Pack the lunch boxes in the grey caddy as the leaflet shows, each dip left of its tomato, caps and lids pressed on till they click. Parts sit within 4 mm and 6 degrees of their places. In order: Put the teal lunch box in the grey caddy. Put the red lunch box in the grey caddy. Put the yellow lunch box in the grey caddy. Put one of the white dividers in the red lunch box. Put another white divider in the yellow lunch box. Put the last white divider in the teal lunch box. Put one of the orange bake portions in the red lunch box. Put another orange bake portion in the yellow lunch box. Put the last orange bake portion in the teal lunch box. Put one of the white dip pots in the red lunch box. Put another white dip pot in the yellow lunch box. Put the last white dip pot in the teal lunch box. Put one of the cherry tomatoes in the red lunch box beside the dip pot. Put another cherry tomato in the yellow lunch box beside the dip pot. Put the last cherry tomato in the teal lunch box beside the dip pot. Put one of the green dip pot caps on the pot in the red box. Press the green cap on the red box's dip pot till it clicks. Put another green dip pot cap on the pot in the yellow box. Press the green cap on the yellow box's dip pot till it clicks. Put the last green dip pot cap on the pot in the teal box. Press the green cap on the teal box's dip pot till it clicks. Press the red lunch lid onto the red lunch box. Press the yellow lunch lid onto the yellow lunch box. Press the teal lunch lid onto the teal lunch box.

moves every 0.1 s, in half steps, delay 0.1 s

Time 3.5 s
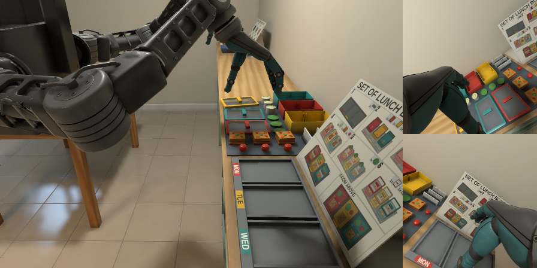C526 R527552420500600501600500494096t515488623i521606624m504606625r487607622e453538352 L518540526500600500400500506096t515512623i521394624m504394625r487393622e440544580

hold
L492506504
L481516508
L465530515
L452540521
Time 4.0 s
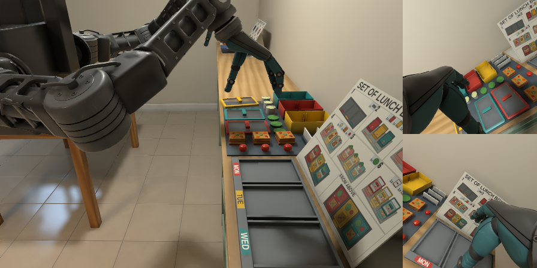C526 R527552420500600501600500494096t515488623i521606624m504606625r487607622e453538352 L515543527500600500400500506096t515512623i521394624m504394625r487393622e438544582

L440552526
L431560531
L424564534
L422564532
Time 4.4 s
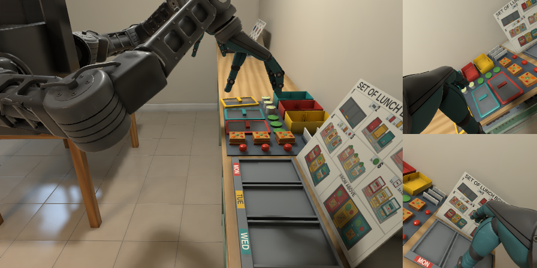C526 R527552420500600501600501494096t515488623i521606624m504606625r487607622e453538352 L504552532500600500400500506096t515512623i521394624m504394625r487393622e421546591

L424564534
L425564532
L432558530e382446499
L442550527
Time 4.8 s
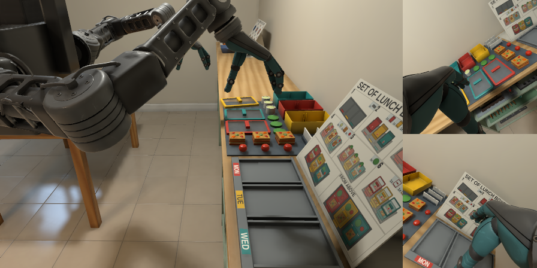C526 R527552420499600501600501494096t515488623i521606624m504606625r487607622e453538352 L485568540500600500400500506096t515512623i521394624m504394625r487393622e393535597

L455538520
L467530515
L480518509
hold
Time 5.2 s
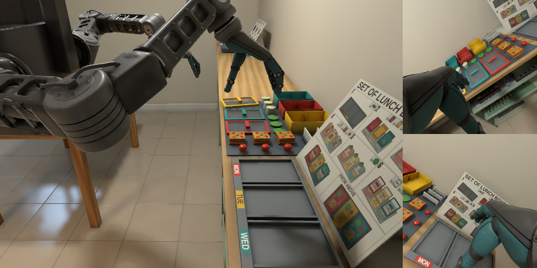C526 R527552420499600501600501494096t515488623i521606624m504606625r487607622e453539352 L477576544500600500400500506096t515512623i521394624m504394625r487393622e376528595

hold
hold
hold
hold
R499500502502500501500
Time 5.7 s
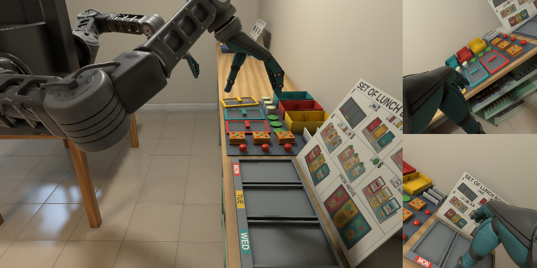C526 R527552420500600501600500494096t515488623i521606624m504606625r487607622e453538352 L476576544500600500400500506096t515512623i521394624m504394625r487393622e374527595

R498502506504500501500
R495506509510498503500
R493510512513498506500e495504491
R489512517519498508500e495502491
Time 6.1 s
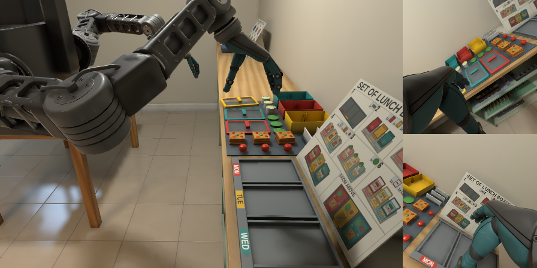C526 R526553421498600506600503495096t515488623i521606624m504606625r487607622e453539352 L476576544500600500400500506096t515512623i521394624m504394625r487393622e374527595

R487510523524498509500e495506491
R484510526528500513500e495512491
R480508530534500515500e493514487
R476506532540500517500e490514481
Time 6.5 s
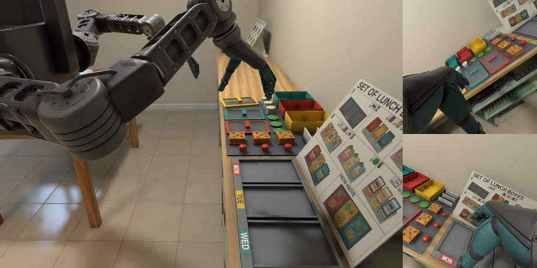C526 R523555427490597524599511497096t515488623i521606624m504606625r487607622e452541350 L476576544500600500400500506096t515512623i521394624m504394625r487393622e374527595

R472502534543502520500e486512479
R468496536546504522500e485516477
R467488538551504526500e487520481
R467480535554506531500e485518480
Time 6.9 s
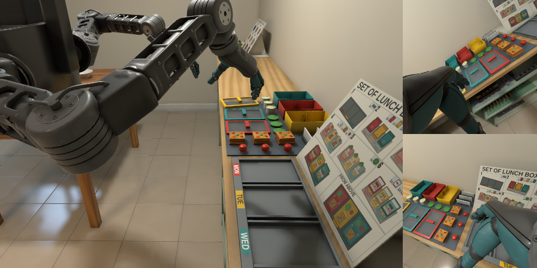C526 R517554435479584550597524501096t515488623i521606624m504606625r487607622e449544345 L476576544500600500400500506096t515512623i521394624m504394625r487393622e374527595

R468466533559510535500e482518478
R469458526561512539500e479520475
R472448519563514543500e476518473
R480440509565516547500e474516471
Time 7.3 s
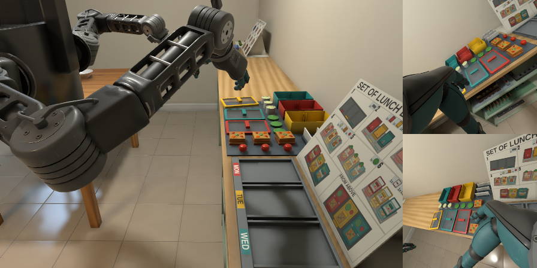C526 R509544444466542584587548511096t515488623i521606624m504606625r487607622e445548341 L476576544500600500400500506096t515512623i521394624m504394625r487393622e374527595

R488432498568518553500e473520473
R497426485570518557500e472522475
R507424472570520560500e469518472
R518428458569520564500e469520475
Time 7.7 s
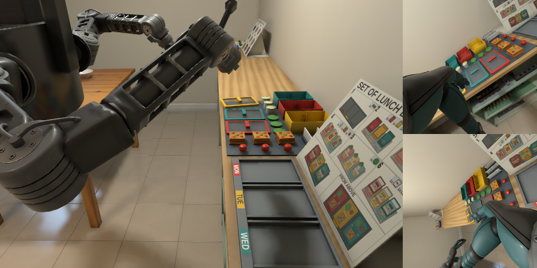C526 R507527443474482595566568531096t515488623i521606624m504606625r487607622e439552335 L476576544500600500400500506096t515512623i521394624m504394625r487393622e374527595

R529434441568520568500e466516472
R540444429569520571500e465516474
R548456418569522574500e465512474
R555470410569522577500e463512475
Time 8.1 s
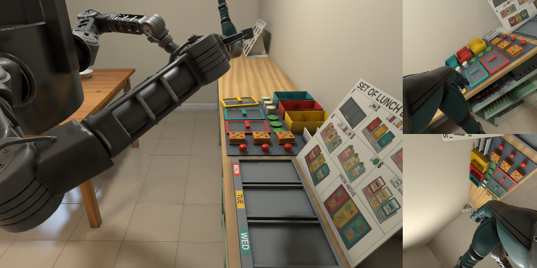C526 R516511429511432573537571561096t515488623i521606624m504606625r487607622e432555329 L476576544500600500400500506096t515512623i521394624m504394625r487393622e374527595

R558492403569520577500e462514477
R556510399568520578500e464506478
R556530396565520579500e462504477
R549548398565520579500e462506480
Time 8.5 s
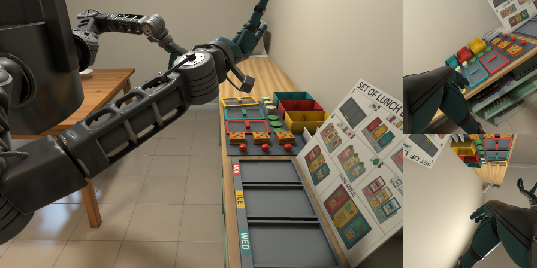C526 R530511405562427529513546588096t515488623i521606624m504606625r487607622e424557324 L476576544500600500400500506096t515512623i521394624m504394625r487393622e374527595

R541564402563520577500
R530580406563520577500
R522590407562522576500e461498481
R513600402559526576500e458496482
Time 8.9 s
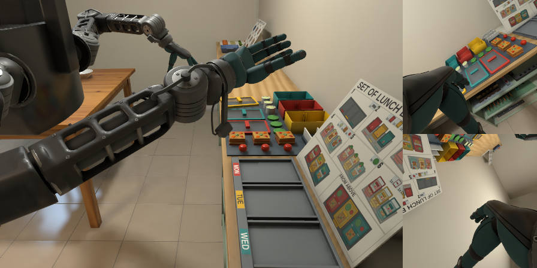C526 R539527383595470490512505599096t515488623i521606624m504606625r487607622e416557319 L476576544500600500400500506096t515512623i521394624m504394625r487393622e374527595

R501606400558530575500
R487606399554532573500
R474606402551534570500
R459598408550536566500
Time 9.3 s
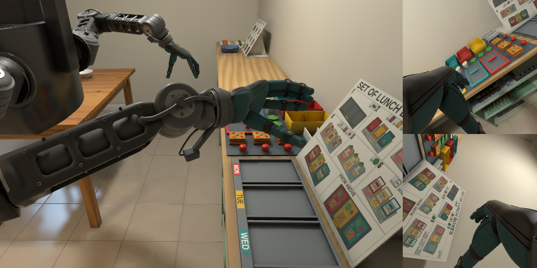C526 R538552360590532469539477589096t515488623i521606624m504606625r487607622e407555316 L476576544500600500400500506096t515512623i521394624m504394625r487393622e374527595

R450590418549536563500
R443578431546536558500
R439566442541534554500
R437556454537530550500
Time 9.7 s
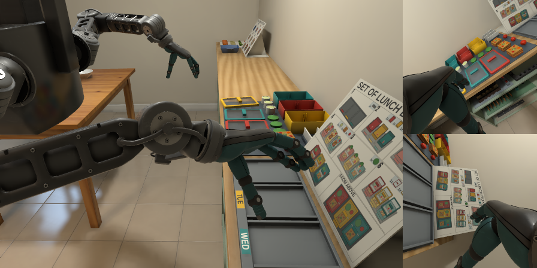C526 R525573344556577470571473565096t515488623i521606624m504606625r487607622e398550313 L476576544500600500400500506096t515512623i521394624m504394625r487393622e374527595

R438546462533528545500
R440536469530528540500
R445528476528526535500
R451522481524522530500
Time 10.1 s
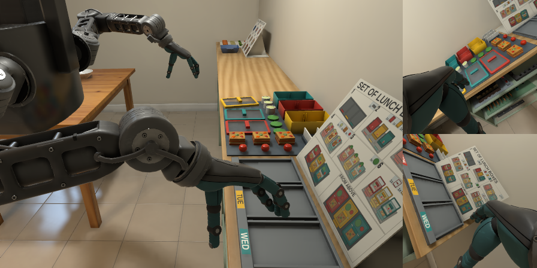C526 R511583337523596484589486543096t515488623i521606624m504606625r487607622e392546311 L476576544500600500400500506096t515512623i521394624m504394625r487393622e374527595

R457516486520518526500
R465510489516514521500
R474506491513512516500
R482504493508508512500
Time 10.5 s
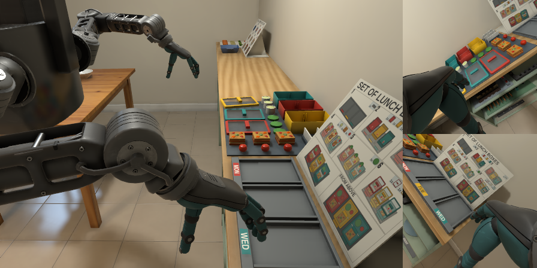C526 R501586335504600497595497530096t515488623i521606624m504606625r487607622e389544311 L476576544500600500400500506096t515512623i521394624m504394625r487393622e374527595

R490502497505504507500
hold
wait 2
R500498500 L500498500
R500486500e500490500 L500486500e502490501
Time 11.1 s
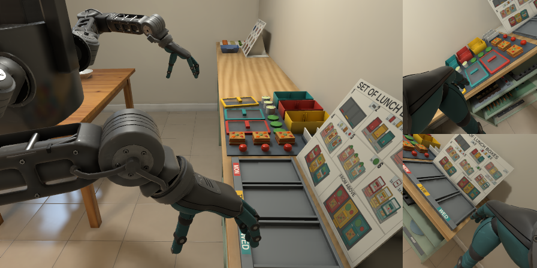C526 R499587334500600500596500527096t515488623i521606624m504606625r487607622e388543311 L476576544500600500400500506096t515512623i521394624m504394625r487393622e374527595

R500468500e500472500 L500468500e502472501
R500456500e502458501 L500456500e500458500
R500454500e502454501 L500454500e500454500
R500458500e500456500 L500458500e500454500
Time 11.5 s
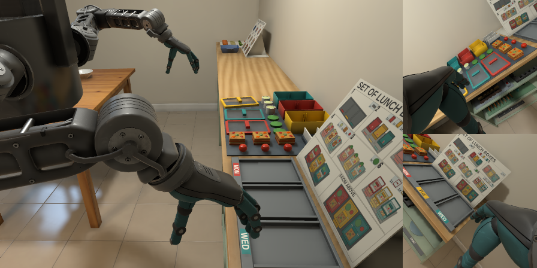C526 R499580334500600500596500527096t515488623i521606624m504606625r487607622e388538311 L476570544500600500400500506096t515512623i521394624m504394625r487393622e374522595

R500470500e500464500 L500470500e500464500
R500486500 L499486502e501484498
Le498496499
hold
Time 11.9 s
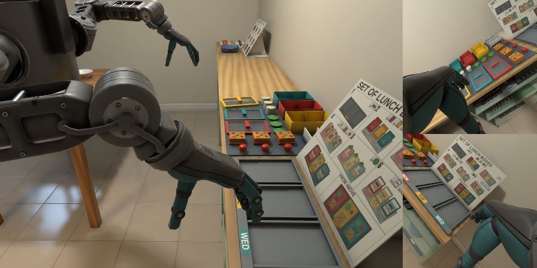C526 R499574334500600500596500527096t515488623i521606624m504606625r487607622e388531311 L476564544500600500400500506096t515512623i521394624m504394625r487393622e374514595

hold
hold
hold
B501500504
B502500511
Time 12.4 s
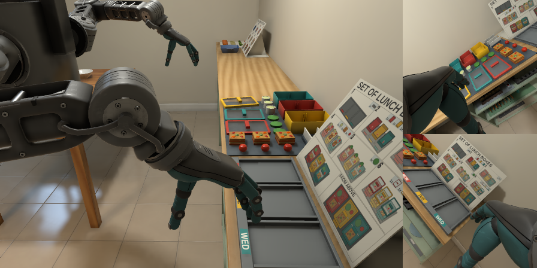C526 R499574334500600500596500527096t515488623i521606624m504606625r487607622e388531311 L476564544500600500400500506096t515512623i521394624m504394625r487393622e374514595

B503500520
B505500528
B506500536
B507500544
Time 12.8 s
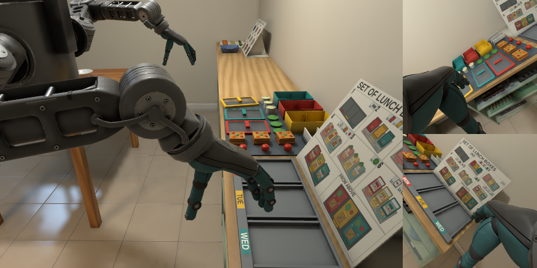C526 R507574341500600500595500532096t515488623i521606624m504606625r487607622e397531312 L472564550500600500400500501096t515512623i521394624m504394625r487393622e368514594

B509499551
B511498557
B512498562
B512498567
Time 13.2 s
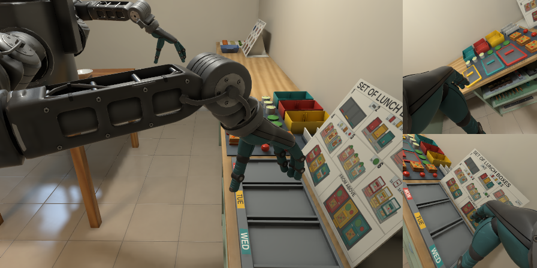C526 R526574361500600500589500546096t515488623i521606624m504606625r487607622e422531316 L461564562500600500401500486096t515512623i521394624m504394625r487393622e351514591

B513497572
L500500500 B514496576
R501500498500502500500 B515495580
B515493582
